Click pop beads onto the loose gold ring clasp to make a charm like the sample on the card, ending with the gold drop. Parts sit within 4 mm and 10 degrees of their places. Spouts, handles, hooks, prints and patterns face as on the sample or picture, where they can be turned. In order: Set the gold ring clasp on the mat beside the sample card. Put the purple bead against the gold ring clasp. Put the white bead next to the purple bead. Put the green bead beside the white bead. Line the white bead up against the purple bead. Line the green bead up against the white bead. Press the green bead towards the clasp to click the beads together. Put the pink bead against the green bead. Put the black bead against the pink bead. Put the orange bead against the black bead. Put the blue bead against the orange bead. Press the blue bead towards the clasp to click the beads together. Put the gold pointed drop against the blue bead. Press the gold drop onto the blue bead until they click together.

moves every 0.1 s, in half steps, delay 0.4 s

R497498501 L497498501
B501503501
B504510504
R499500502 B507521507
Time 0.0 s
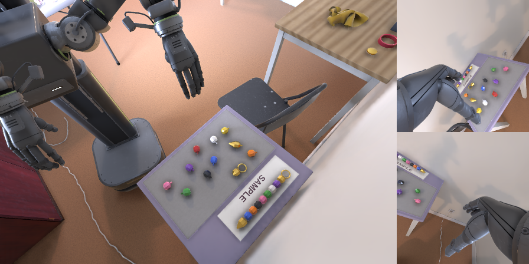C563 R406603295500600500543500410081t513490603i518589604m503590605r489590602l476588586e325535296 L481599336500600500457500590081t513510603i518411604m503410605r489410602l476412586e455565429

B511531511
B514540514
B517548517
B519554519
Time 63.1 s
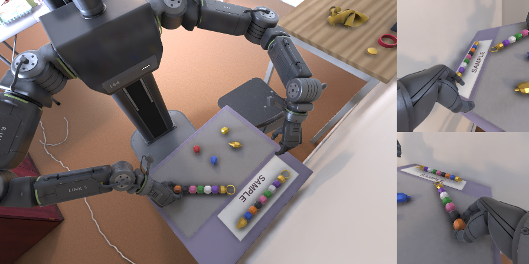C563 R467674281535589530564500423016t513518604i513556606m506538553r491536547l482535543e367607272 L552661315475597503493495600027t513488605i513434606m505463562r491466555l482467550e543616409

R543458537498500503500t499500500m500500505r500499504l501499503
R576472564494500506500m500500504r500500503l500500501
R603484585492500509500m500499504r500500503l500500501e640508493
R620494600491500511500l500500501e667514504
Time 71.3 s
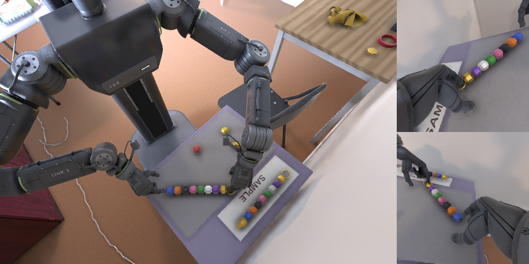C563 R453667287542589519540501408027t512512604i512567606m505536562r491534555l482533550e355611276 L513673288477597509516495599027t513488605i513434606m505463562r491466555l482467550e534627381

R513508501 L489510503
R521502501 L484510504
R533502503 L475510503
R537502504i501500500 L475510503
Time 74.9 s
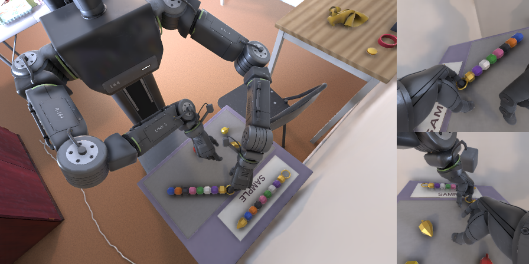C563 R506666314546588509519500402026t512513604i513566605m505536562r491534555l482533550e431601286 L513673288477597509516494599027t513488605i513434605m505463562r491466555l482467550e534627381

hold
hold
hold
R498518499t500503500i500497500e496524502 L493500503
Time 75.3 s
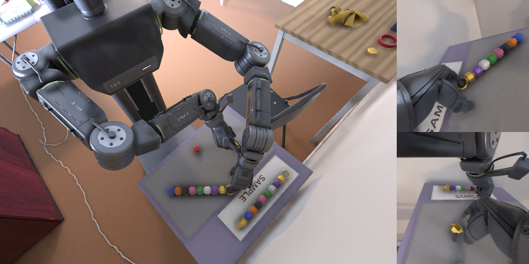C563 R520667322546588509518500402026t512513604i513566605m505536562r491534555l482533550e440606295 L513673288477597509516494599027t513488605i513434605m505463562r491466555l482467550e534627381

R498534499500502500500t500505500i500495500e494542506 L491500504
R497540498e493548508
R496530500t500504500i500495500e494538506
R496516500t500504500i500496500
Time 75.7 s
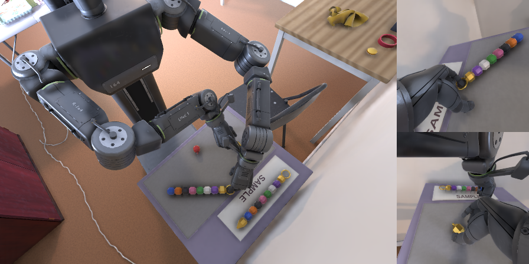C563 R520667322546588509519500402026t512513604i513566605m505536562r491534555l482533550e440606296 L513673288477597509516494599027t513488605i513434605m505463562r491466555l482467550e534627381

R497506501t500504500i500496500
Rt500504500i500495500
R497496501t500504500
R497482501t500502499i500498499e504480498
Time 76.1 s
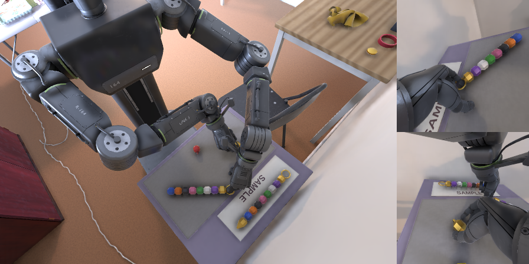C563 R520673322546588509518500402019t513517604i513561605m505536562r491534555l482533550e439613297 L512673288477597509516494599027t513488605i513434605m505463562r491466555l482467550e534628381

R494464499t501507498i501493498m500500498r500500499l501500499e503458490
R475450487500498500500t501512497i501488497m500500497r500500497l501500498e492442474
R451448473500494500500t501513497i501488497e469440454
R416460450500492500500t501513497i501488497m500500497l501500498e434446428
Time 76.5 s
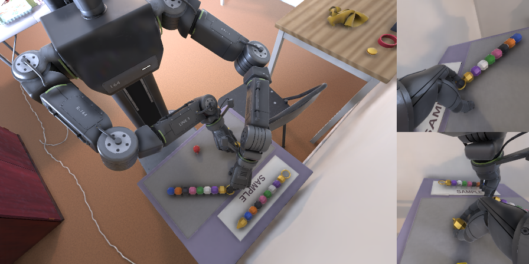C563 R520673322546588509518500402014t513520605i513557606m505536562r491534555l482533550e439614297 L512673288477597509516494599027t513488605i513434605m505463562r491466555l482467550e534628381

R388478431500488500500i502487496m500500497r500500498l500500498e402460414
R369490419500488500500t502513497r500500498e376466407
R359496416500486500500m500500497r500500498l500500498e359474416
R358498418500486500500e347470425
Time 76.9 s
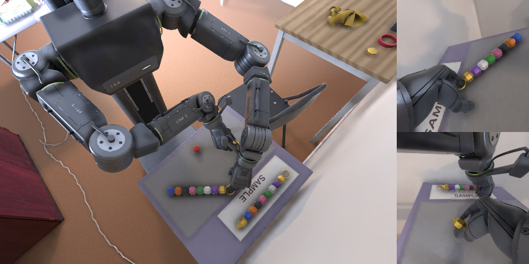C563 R517667320546588509519500402012t512522604i513556605m505536560r491534553l482533548e438606293 L512673288477597509516494599027t513488605i513434605m505463562r491466555l482467550e534628381

R358500418500486500500m500500498r500500498l500501498
R358502418501488503500m500500498r500501498
R358500418501488503500
R358498418499486502500
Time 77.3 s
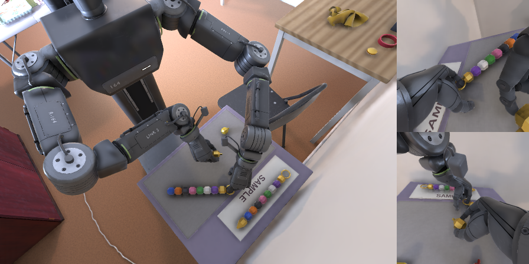C563 R498664308546588512525500403011t512522604i513556605m505537557r492534551l482533546e420600278 L512673288477597509516494599027t513488605i513434605m505463562r491466555l482467550e534628381

R363502421500486500500m500501499r500501498l500501499
R382516432500488500500
R408534447500492500500
R444546469
